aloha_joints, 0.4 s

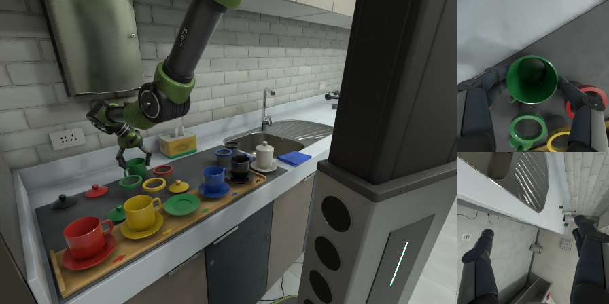R joints 34 -15 132 0 -98 0, 425 -455 253, 70 -48 -52, 43 -30 85, 126, tips 0 -75 146, 12 74 147, -12 74 147. L joints 33 30 53 35 -106 43, 575 449 80, 19 -4 -98, -22 -98 0, 68, tips 0 43 145, 12 -43 147, -12 -43 147. Torso joints 799. Base. Camera -343 418 482, 85 -35 -39, -39 -92 -1
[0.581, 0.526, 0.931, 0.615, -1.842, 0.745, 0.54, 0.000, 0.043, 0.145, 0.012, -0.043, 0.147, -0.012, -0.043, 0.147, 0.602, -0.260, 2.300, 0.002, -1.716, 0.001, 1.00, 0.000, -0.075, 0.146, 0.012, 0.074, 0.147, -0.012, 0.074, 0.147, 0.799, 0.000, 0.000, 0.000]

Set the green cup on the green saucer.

[0.584, 0.492, 1.052, 0.630, -1.893, 0.780, 0.42, 0.000, 0.023, 0.142, 0.012, -0.027, 0.145, -0.012, -0.027, 0.145, 0.603, -0.261, 2.301, 0.002, -1.716, -0.001, 1.00, 0.000, -0.075, 0.146, 0.012, 0.074, 0.147, -0.012, 0.074, 0.147, 0.799, 0.000, 0.000, 0.000]
